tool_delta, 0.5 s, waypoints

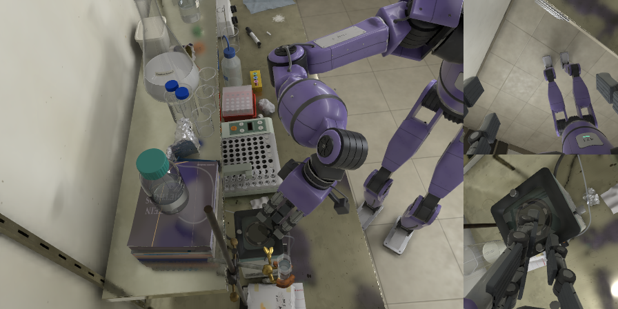R 23 710 310, -48 86 -14, 55 43 72, 17. L 397 485 295, 0 100 0, -74 0 67, 128. Camera 1787, -9 82 57, 99 11 0

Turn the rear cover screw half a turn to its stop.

R541467522537508538484 L500500500
